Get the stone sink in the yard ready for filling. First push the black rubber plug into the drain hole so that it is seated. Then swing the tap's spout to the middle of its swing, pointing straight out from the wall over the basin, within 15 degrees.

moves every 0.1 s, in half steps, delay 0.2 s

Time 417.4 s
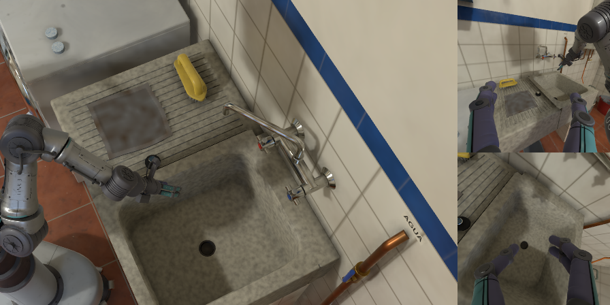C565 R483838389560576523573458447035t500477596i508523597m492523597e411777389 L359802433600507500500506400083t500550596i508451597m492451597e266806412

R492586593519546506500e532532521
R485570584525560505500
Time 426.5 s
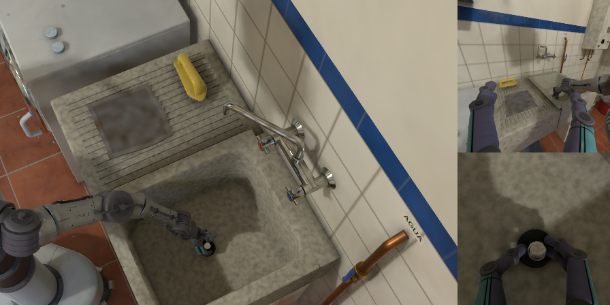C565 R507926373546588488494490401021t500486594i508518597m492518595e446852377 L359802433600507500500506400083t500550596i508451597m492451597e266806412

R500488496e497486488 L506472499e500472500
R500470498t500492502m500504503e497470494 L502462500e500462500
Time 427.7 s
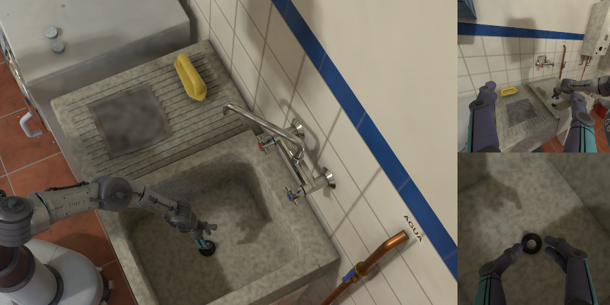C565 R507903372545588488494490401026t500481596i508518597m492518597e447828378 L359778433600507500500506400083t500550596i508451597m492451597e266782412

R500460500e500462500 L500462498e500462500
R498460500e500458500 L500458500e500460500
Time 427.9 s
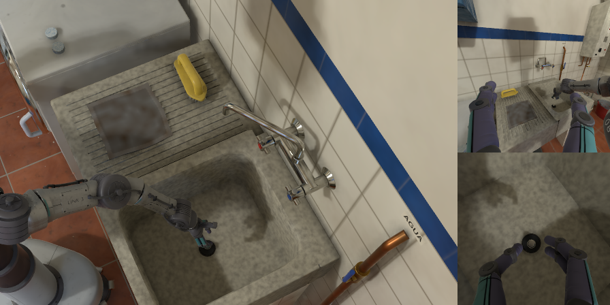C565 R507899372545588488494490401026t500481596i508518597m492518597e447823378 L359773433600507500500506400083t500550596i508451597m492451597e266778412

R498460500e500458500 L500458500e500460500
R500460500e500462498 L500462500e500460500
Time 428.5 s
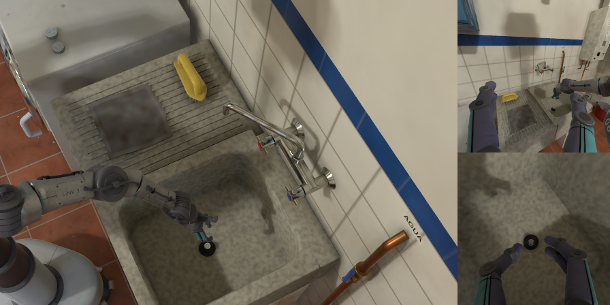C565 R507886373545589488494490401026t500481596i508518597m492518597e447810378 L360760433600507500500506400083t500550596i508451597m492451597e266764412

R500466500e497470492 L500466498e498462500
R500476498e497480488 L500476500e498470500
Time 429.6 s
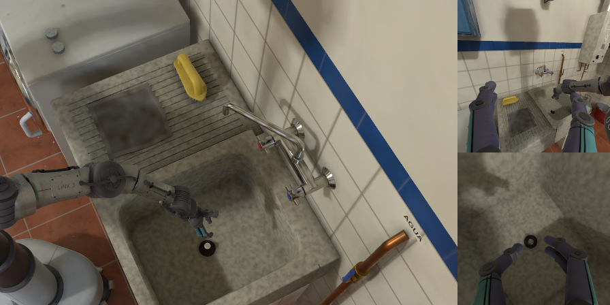C565 R507877373545588489493491401026t500481596i508518597m492518597e447800378 L359752433600507500500506400083t500550596i508451597m492451597e266756412

R500408534519510494500t500490500i500510500m500510500
R500402536522510496500
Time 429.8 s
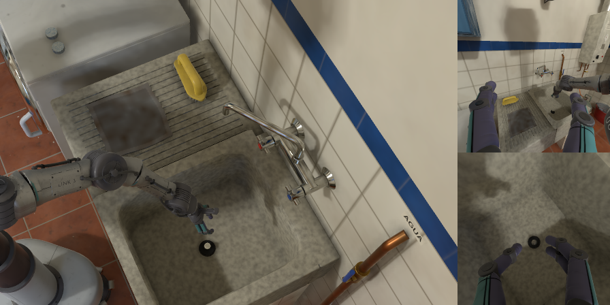C565 R508870376547588493490497401032t500478596i508521597m492521597e451788381 L359752433600507500500506400083t500550596i508451597m492451597e266756412

R498402540524510495500
R498402540523510493500
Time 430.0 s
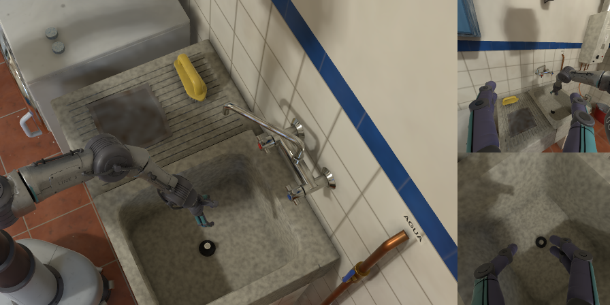C565 R508860379549587497486505401044t500472596i508527597m492527597e455774378 L359752433600507500500506400083t500550596i508451597m492451597e266756412

R500400540523510493500
R502400540523512493500
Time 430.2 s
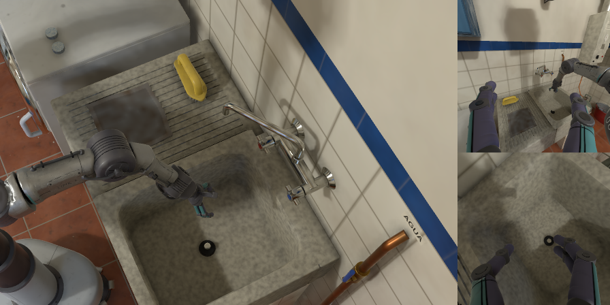C565 R507849384550586503483514402048t500470596i508529597m492529597e457763372 L359752433600507500500506400083t500550596i508451597m492451597e266756412

R502400540523512491500
R502400538521512492500
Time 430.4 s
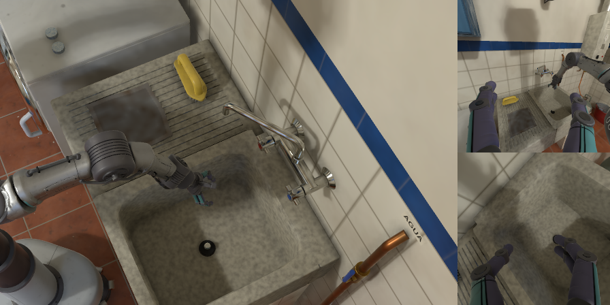C565 R507838388553585508479522405049t500469596i508530597m492530597e455755370 L359752433600507500500506400083t500550596i508451597m492451597e266756412

R504400536521512494500e458436525
R506400540523512493500e468444499
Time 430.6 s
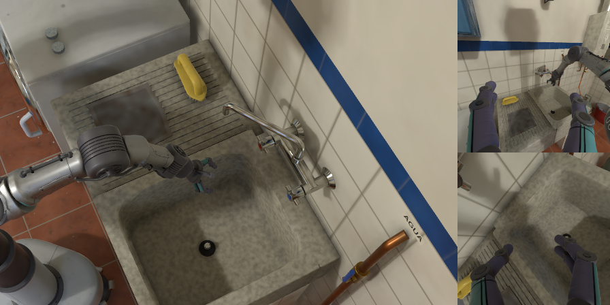C565 R508828392556582513476531408049t500469596i508530597m492530597e453747370 L359752433600507500500506400083t500550596i508451597m492451597e266756412

R507402544523510493500e486458465
R513408547525512493500e496474462
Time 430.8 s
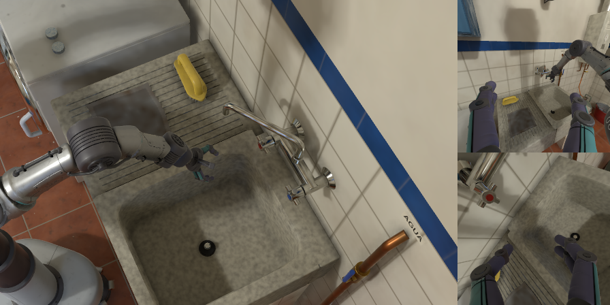C565 R508817396558579517473539412049t500469596i508530597m492530597e449741371 L359752433600507500500506400083t500550596i508451597m492451597e266756412

R521414550525512491500
R528424553525512491500
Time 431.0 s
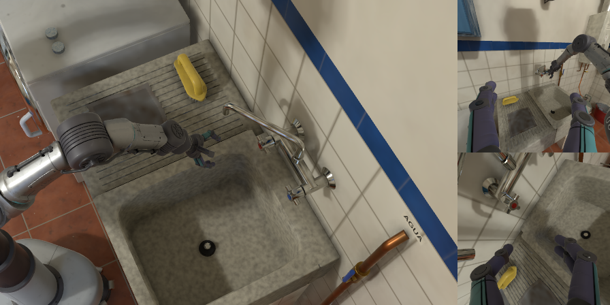C565 R509807401561576522470547417049t500469596i508530597m492530597e448738366 L359752433600507500500506400083t500550596i508451597m492451597e266756412

R528436551523512493500
R520456534516508496500
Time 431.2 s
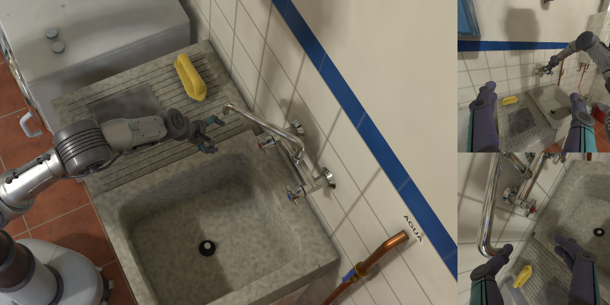C565 R512798407565572526468556423049t500469596i508530597m492530597e448738365 L359752433600507500500506400083t500550596i508451597m492451597e266756412

R512476517508504497500
R505488508504502498500
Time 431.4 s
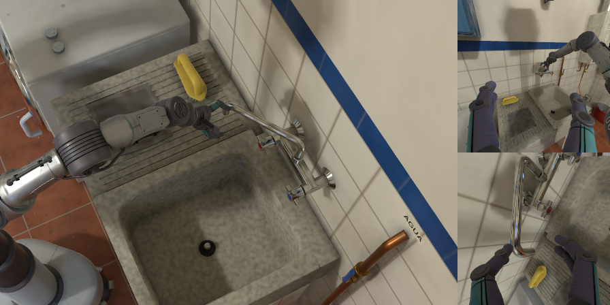C565 R515791412567568529466563430049t500469596i508530597m492530597e449739365 L359752433600507500500506400083t500550596i508451597m492451597e266756412

R502496504
hold
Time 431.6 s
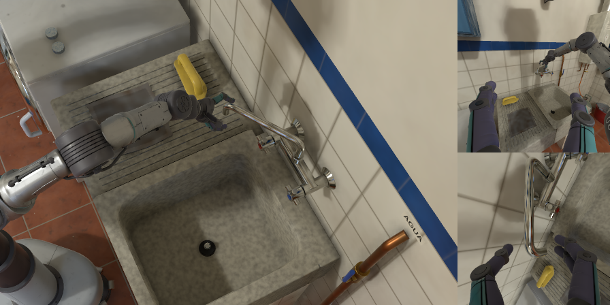C565 R516789413568567529466564431049t500469596i508530597m492530597e449739366 L359752433600507500500506400083t500550596i508451597m492451597e266756412

R500500500
hold
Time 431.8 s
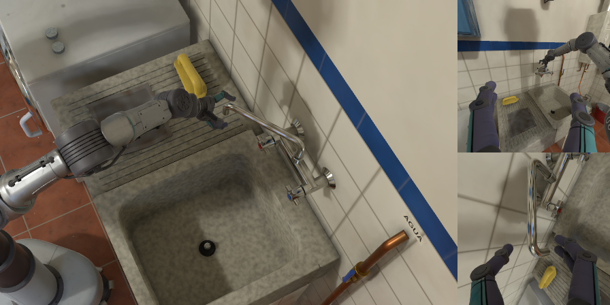C565 R516789414568567529466565432049t500469596i508530597m492530597e449739366 L359752433600507500500506400083t500550596i508451597m492451597e266756412

hold
R513512507t500503500i500497500m500497500
R527524511t500507500i500493500m500494500
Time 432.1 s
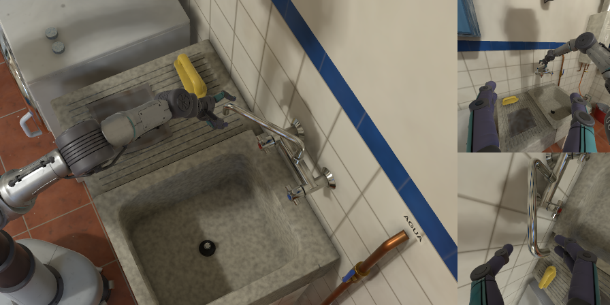C565 R516789414568567529466565432049t500469596i508530597m492530597e449739366 L359752433600507500500506400083t500550596i508451597m492451597e266756412

R534530512t500510500i500490500m500491500
R534530514t500511500i500489500m500489500
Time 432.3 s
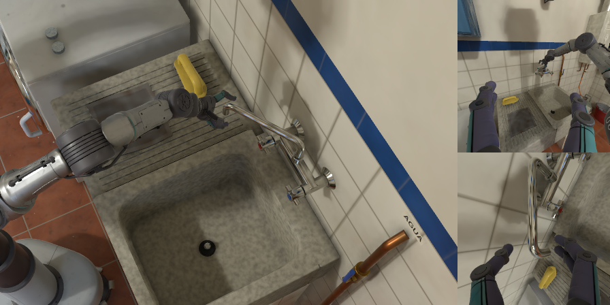C565 R517791415568567529466565432047t500471596i508529597m492529597e451743367 L359752433600507500500506400083t500550596i508451597m492451597e266756412

R530528513502500500500t500511500i500488500m500488500
R525524509t500504499i500496499m500496499
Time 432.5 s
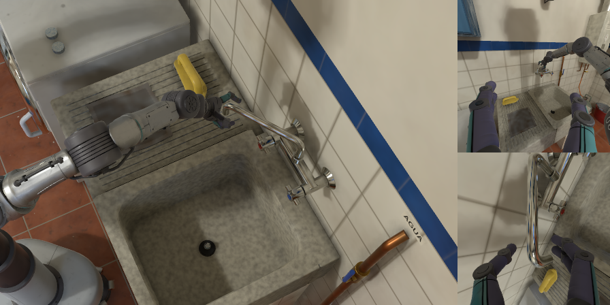C565 R521794416568567529466565432035t500477596i508523597m492524597e453749369 L360752433600507500500506400083t500550596i508451597m492451597e266756412

R517514506t500514495i500489497m500489497
Rt500503500i500497500m500497500
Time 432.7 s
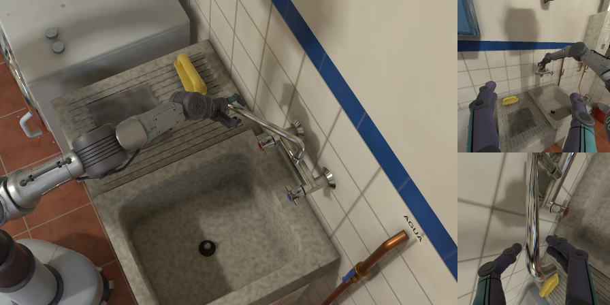C565 R524797418568567530466565432022t500483597i508516597m492517597e455754371 L359752433600507500500506400083t500550596i508451597m492451597e266756412

Rt500505499i500496499m500496499
Rt500512495i500490497m500491497
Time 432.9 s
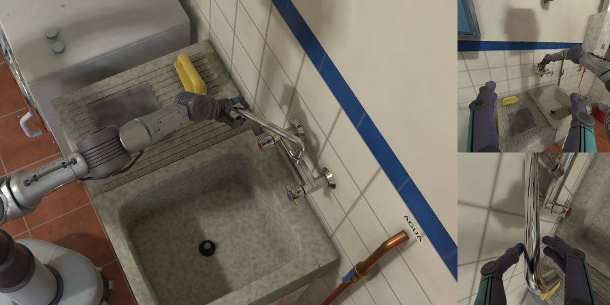C565 R526799418568567530466565432014t500488595i508513596m492513596e455755371 L360752433600507500500506400083t500550596i508451597m492451597e266756412

Rt500521487i500483492m500484492
R498500498498500500500t500516491i500486494m500488495
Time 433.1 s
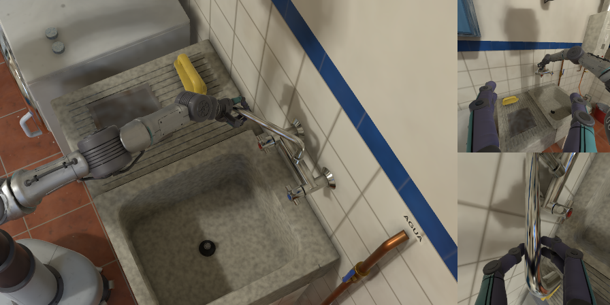C565 R526798418568567530466565432013t500488595i508513596m492512596e455755371 L359752433600507500500506400083t500550596i508451597m492451597e266756412

R495498488492494501500t500511495i500486495m500494498
R489494477486488500500t500498503i500491497m500500501
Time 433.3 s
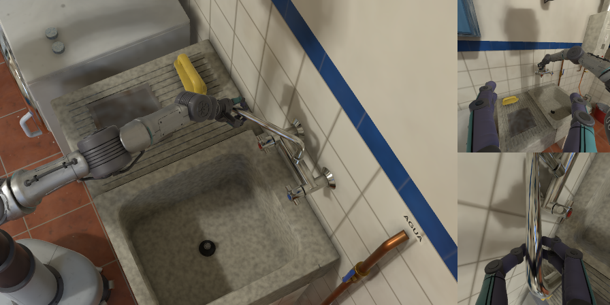C565 R526799418568567530466565432001t500496592i508512596m492504593e455755371 L360752433600507500500506400083t500550596i508451597m492451597e266756412

R486494467480482498500t500495504i500493498m500502502
R486494461474478499500t500496502i500494498m500503502
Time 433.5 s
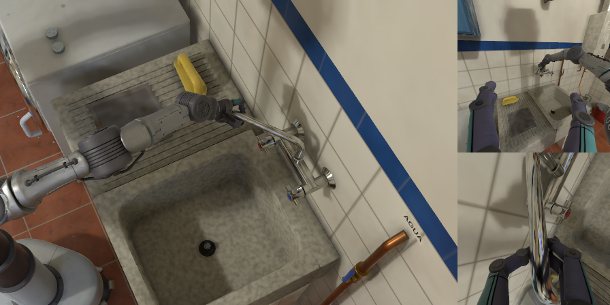C565 R525799417567568529468562429000t500499591i508511596m492503593e455754369 L360752433600507500500506400083t500550596i508451597m492451597e266756412

R488494459472478499500t500496502i500496499m500504502
R490494459474476499500t500492503i500500499m500509503
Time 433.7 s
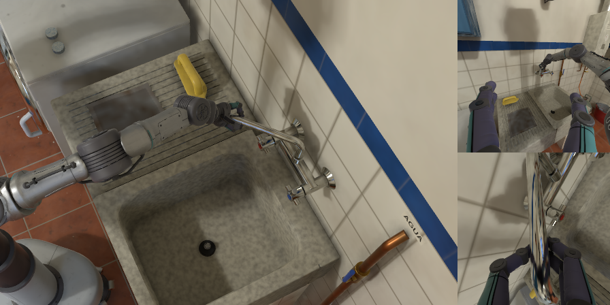C565 R524799413565570528473556422001t500496593i508512597m492504594e456752365 L360752433600507500500506400083t500550596i508451597m492451597e266756412

R492494461474474499500i500499499m500510502
R496494460474474497500m500508502
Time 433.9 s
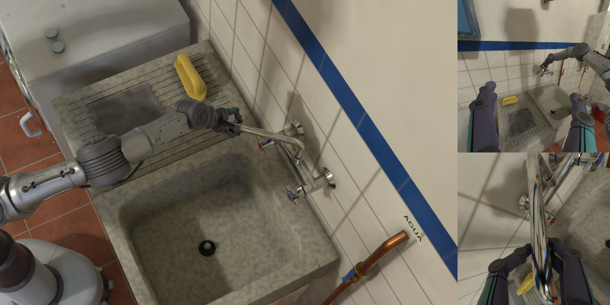C565 R523799409563573526480548414005t500494594i508514598m492507595e456750361 L360752433600507500500506400083t500550596i508451597m492451597e266756412

R496496462474476499500i500495498m500503500
R496500464474476501500t500499500i500495499m500499500
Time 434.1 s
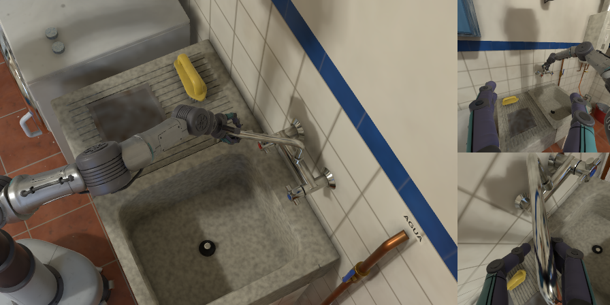C565 R522799405561575525489539409014t500489596i508516598m492513597e456750357 L360752433600507500500506400083t500550596i508451597m492451597e266756412

R500500464476474501500i500498500
R502500464476472501500t500501499m500498500
